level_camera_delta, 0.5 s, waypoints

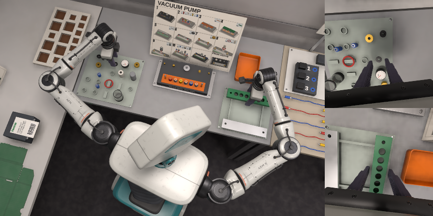R 418 1388 484, 0 100 -1, 24 1 97, 62. L -249 1362 674, 0 100 0, 15 0 99, 40. Base. Camera 2267, 0 96 29, 100 1 0

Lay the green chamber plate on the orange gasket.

R500501500500500500474 L500500500 B500500500
